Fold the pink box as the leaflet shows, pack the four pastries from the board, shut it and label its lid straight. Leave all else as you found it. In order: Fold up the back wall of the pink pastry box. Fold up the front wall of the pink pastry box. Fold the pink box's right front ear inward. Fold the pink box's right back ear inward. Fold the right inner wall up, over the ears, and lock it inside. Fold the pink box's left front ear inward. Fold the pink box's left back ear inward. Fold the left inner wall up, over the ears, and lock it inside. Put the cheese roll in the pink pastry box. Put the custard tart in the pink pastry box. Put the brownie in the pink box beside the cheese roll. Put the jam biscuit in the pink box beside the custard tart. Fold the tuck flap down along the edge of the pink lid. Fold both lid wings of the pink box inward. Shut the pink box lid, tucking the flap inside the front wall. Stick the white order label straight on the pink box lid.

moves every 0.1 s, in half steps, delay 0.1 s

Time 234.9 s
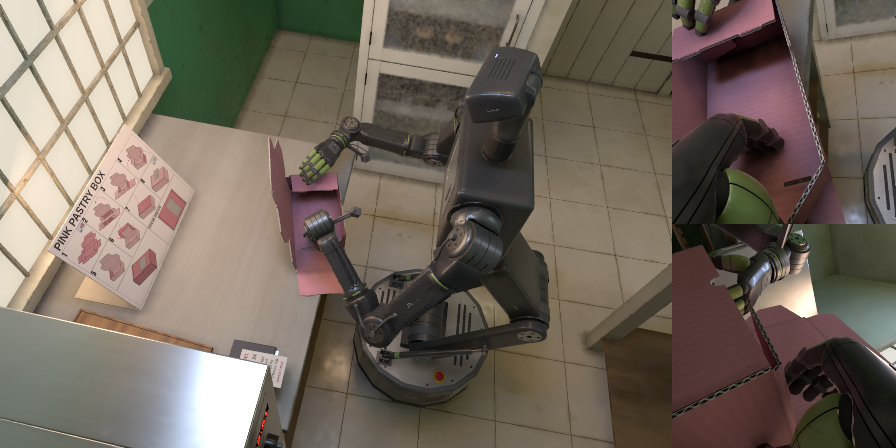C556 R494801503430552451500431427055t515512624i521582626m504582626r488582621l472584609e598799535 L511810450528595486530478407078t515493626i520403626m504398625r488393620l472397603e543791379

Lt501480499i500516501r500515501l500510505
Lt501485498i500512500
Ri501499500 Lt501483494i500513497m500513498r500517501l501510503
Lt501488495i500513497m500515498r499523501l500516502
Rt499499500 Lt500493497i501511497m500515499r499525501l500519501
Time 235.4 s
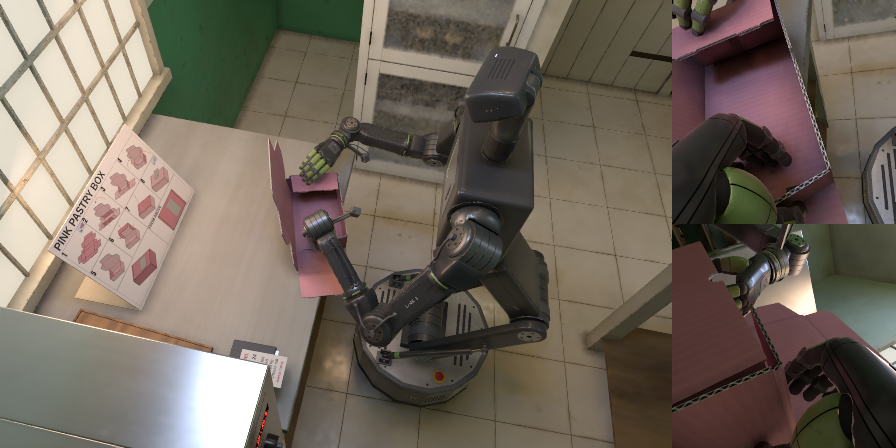C556 R494801503430552451500431428055t517513624i521582626m504582626r488582621l472584609e598799535 L512811450529595485529477407028t516467622i520427625m504420624r488413621l473415610e543791379

Rt498499500 Lt499502501i501504500l500514500
Ri500499499 Lt499505502i500500501r500506501
L505498498500498500500t499511502i500493501m500495501r500497501l500497501
L507496495502496501500t499510502i500494501m500496501r500496500l500495500
L506498492503494499500t499523501i500482500m499484501r500485500l500482499
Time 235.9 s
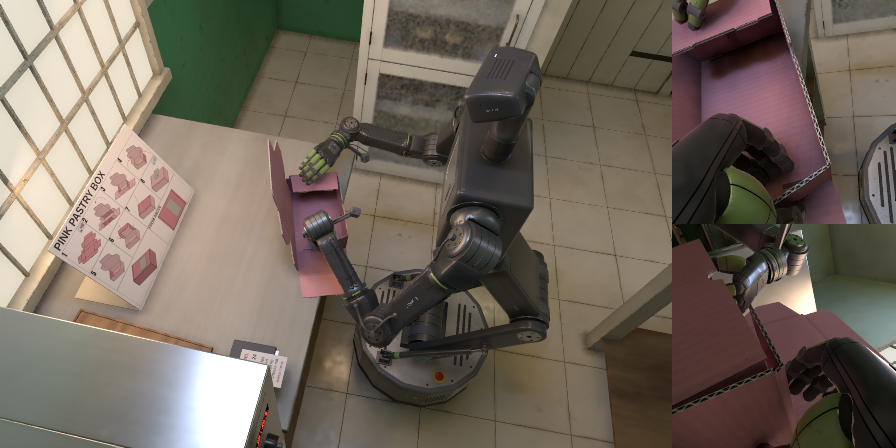C556 R494801503430552451499431428055t515512624i521582625m504582626r488582621l472584609e598799534 L513811450530594485531476408035t515476624i521426625m504425625r488426622l473424610e544791378

L505498494503494499500t500510500i500495500m500496500r500494500l500490499
L505496494504494502500t500517500i500487500m500486500r500485500l500491499
Ri500500501 L505498494504494502500t500504500i500498500m500495500r500490500l500499500
L505498494503494499500t500514500i500486500m500485500r500478498l500492497
L504498493503494499500t500506500i500493500m500493500r500485499l500495498
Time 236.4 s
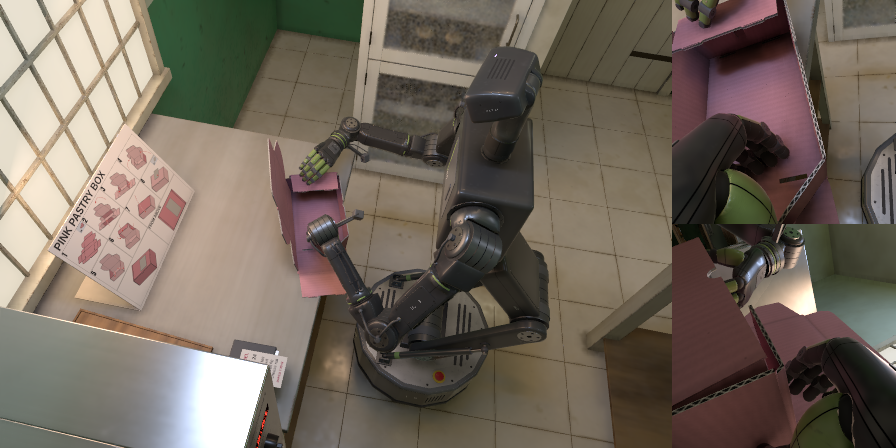C556 R494801503430552451500431428055t515512624i521582625m504582626r488582621l472584609e598799534 L514811448530595490536479409070t515496625i521411626m504410625r488411622l473410609e546792376

L505494491504492497500t500515499i500485499m500484499r500475497l500488495
L504492488503490495500t500506500i500494500m500490500r500485498l500493497
L503488486505490494500t500511498i500489498m500488499r500484496l500491495
Ri499499500 L501484480505488494500t500505499i500496499m500496500r500500501l499495497
L501482476508482493500t500510496i500491496m500493497r500500499l500493496
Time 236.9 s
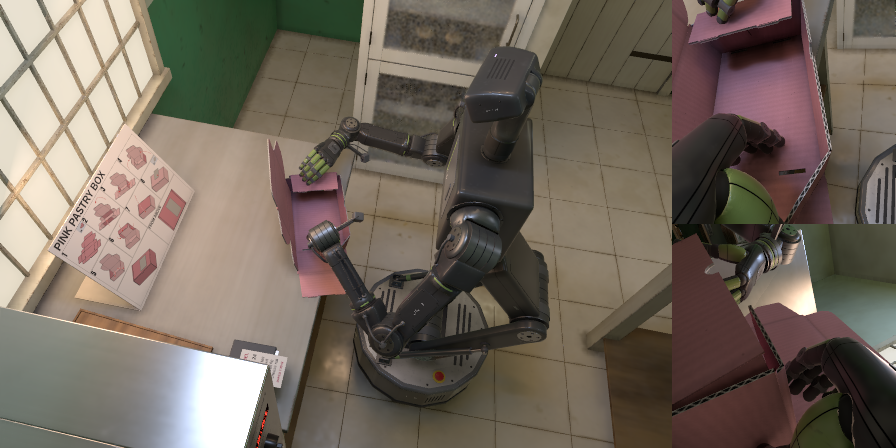C556 R494801503431552451500431428055t515512624i521582626m504582626r488582621l472584609e598799534 L514808445535594497544481412096t515512623i521394624m504393625r488385618l472397602e549792372

L500482473513474493500t500506497r500503500l500494496e533510479
L497482470516470495500i500495497
L498484468518468496500t500503498i500495497m500498499r500499500l500497498
Ri501500500 L498484468518468496500i500495497
L497486470515468497500i500495497
